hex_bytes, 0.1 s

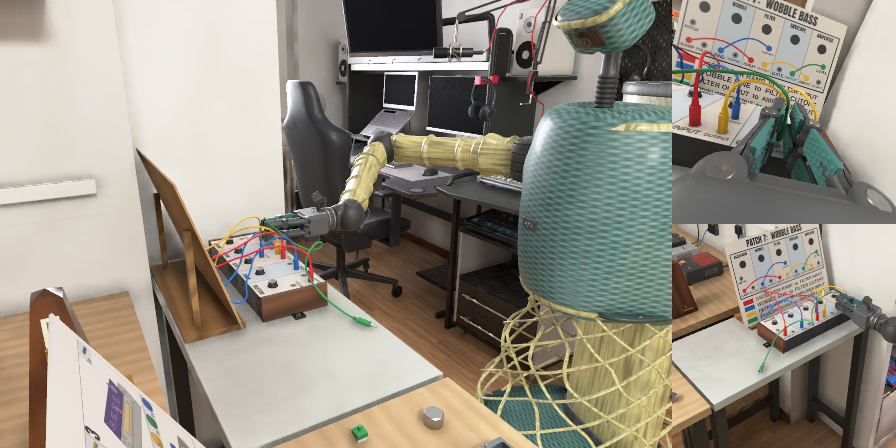R -167 382 1125, -87 0 -49, -49 -1 87, 10. Base. Camera 471, 0 31 95, 100 1 0

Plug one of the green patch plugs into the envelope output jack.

7D0800800800800800F3C800800800
